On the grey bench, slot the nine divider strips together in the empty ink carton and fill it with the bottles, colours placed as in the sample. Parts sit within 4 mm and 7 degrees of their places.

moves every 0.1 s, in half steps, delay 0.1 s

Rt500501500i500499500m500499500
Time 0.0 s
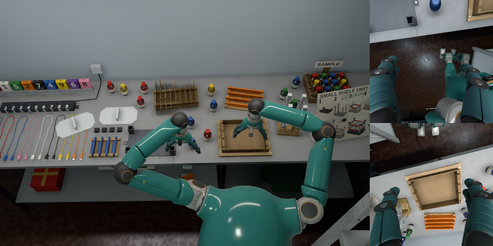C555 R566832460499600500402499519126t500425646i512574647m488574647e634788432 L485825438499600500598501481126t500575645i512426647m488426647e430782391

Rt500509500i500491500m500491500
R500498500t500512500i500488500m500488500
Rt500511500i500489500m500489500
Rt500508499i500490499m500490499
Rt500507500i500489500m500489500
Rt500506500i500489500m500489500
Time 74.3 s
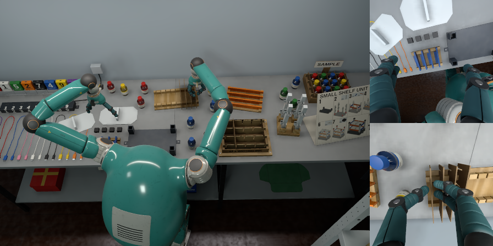C555 R502861554494600500400494493008t500487645i512512646m488512646e534810486 L382825497499600500596501473126t500575645i512426647m488426647e323782454

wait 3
R500500500
hold
hold
R500516500e500500502
R500530500498498502500
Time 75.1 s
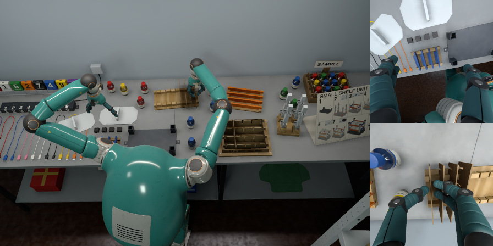C555 R502862555494600501400494493008t500487645i512512646m488512646e534810486 L382825497499600500596501473126t500575645i512426647m488426647e323782454

R500532500
R500526500
R500516500
hold
Rt500500501m500500501
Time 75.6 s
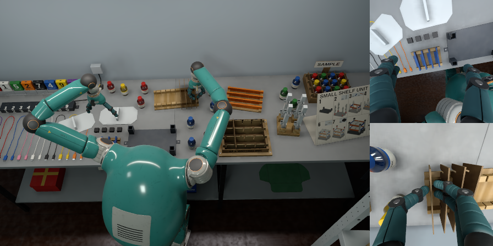C555 R502869555493600500400493493008t500487645i512512646m488512646e534813486 L382825497499600500596501473126t500575645i512426647m488426647e323782454

hold
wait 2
Rt500505500i500496500m500496500
Rt500506500m500494500
Rt500506500i500496501
Rt500505499i500495500m500494499
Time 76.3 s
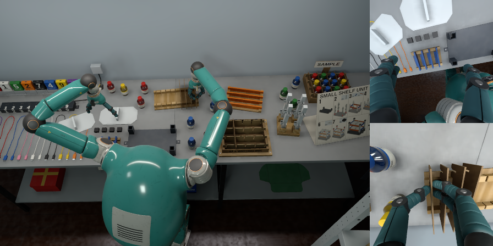C555 R502869555493600500401493493001t500491646i512509646m488509647e534813486 L382825497499600500596501473126t500575645i512426647m488426647e323782454

Rt500502499i500499500m500498499
Rt500507497i500496498m500495498
Rt500511494i500493496m500492496
Rt500514493i500490495m500489495
hold
hold
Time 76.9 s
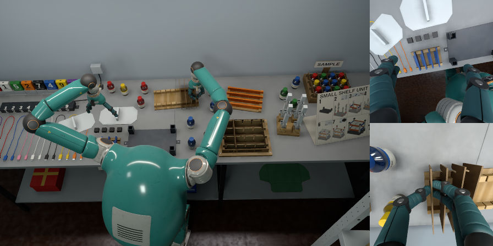C555 R502869555493600500400493493000t500493645i512508646m488507647e534813486 L382825497499600500596501473126t500575645i512426647m488426647e323782454

hold
hold
R500498500
R500478500
R500452500
R502424498
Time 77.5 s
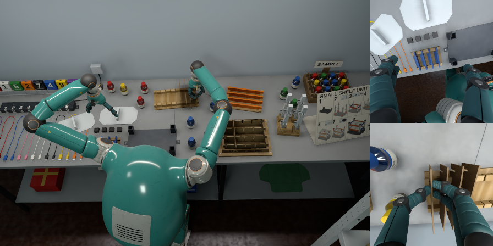C555 R502865555493600500400493493000t500493645i512508646m488507647e534812486 L382825497499600500596501473126t500575645i512426647m488426647e323782454

R508406490
R523404475500502500500e517446478
R535412459
R548424443502502500500
R556436433
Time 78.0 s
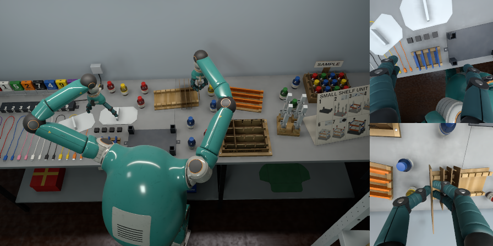C555 R508841548493600500400493493000t500493645i512508646m488507647e537800482 L382825497499600500596501473126t500575645i512426647m488426647e323782455

R562448428500502500500
R564456426e568478434
R566464422500502500500
R566470420
R568480418500502500500
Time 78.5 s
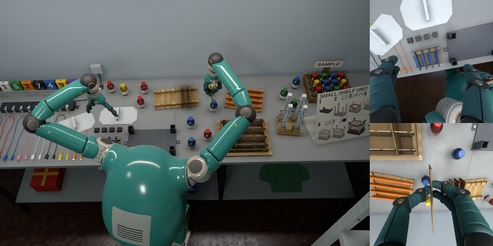C555 R526828527494600502400494495000t500493645i512508646m488507647e557794464 L382825497499600500596501473126t500575645i512426647m488426647e323782454

R570486418500502500500
R570494418500502500500e550502413
R570500418500502500500e544504409
R568508418500502500500
R568516418500502500500
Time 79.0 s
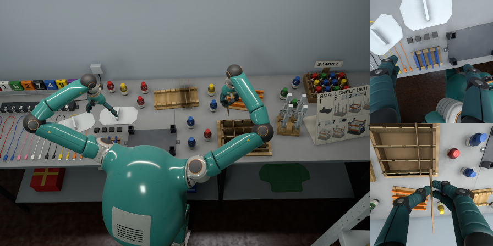C555 R545826504494600504400494497000t500493645i512508646m488507647e573795440 L382825497499600500596501473126t500575645i512426647m488426647e323782454

R568522420500502500500
R568526420500502500500
R566532422500502500500
R566538422502502500500
R564542424
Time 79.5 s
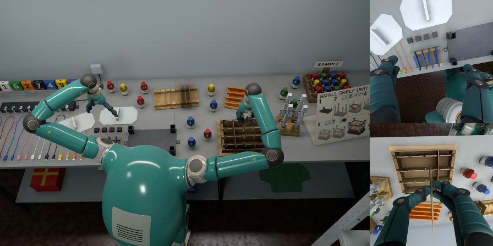C555 R564834482494600505400494499000t500493645i512508646m488507647e580800413 L382825497499600500596501473126t500575645i512426647m488426647e323782454

R562546426500502498500
R552556439e488514426
R537562455500502500500e488512440
R523552475e491506464
R510538488500500500500e496504484
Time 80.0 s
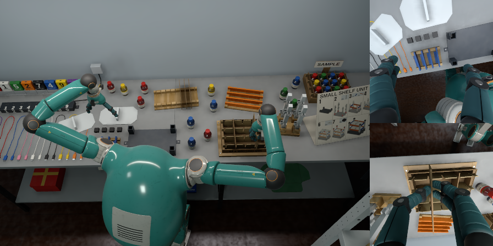C555 R578848465495600506400495501000t500493645i512508646m488507647e578804390 L382825497499600500596501473126t500575645i512426647m488426647e323782454

R502520498
R500504500
hold
hold
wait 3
R502500516500500502500
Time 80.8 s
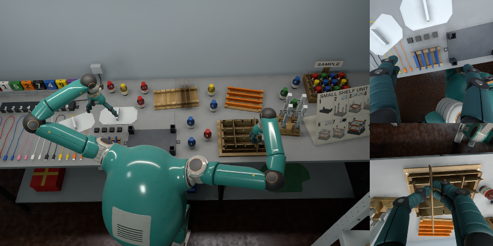C555 R579852465495600506400495501000t500493645i512508646m488507647e577804388 L382825497499600500596501473126t500575645i512426647m488426647e323782454

R501500532
R501502540500498504500
R503502540
R503508532502498502500
R501516524
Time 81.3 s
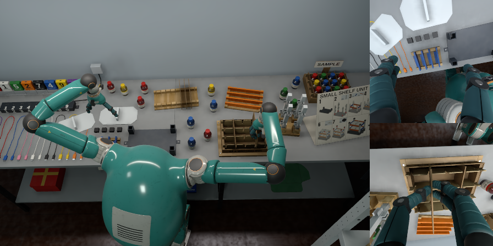C555 R579852474492599506400492499000t500493645i512508646m488507647e579803395 L382825497499600500596501473126t500575645i512426647m488426647e323782454

R500524514
R500528504
R500524498
R500518498
R500510496
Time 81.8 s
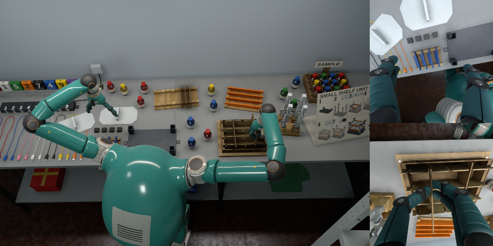C555 R579859476492599507400492499000t500493645i512508646m488507647e580803398 L382825497499600500596501473126t500575645i512426647m488426647e323782454

R500506496
R500508498498500500500
R500512500496500500500
R500516502494500500500
R500520504494500500500
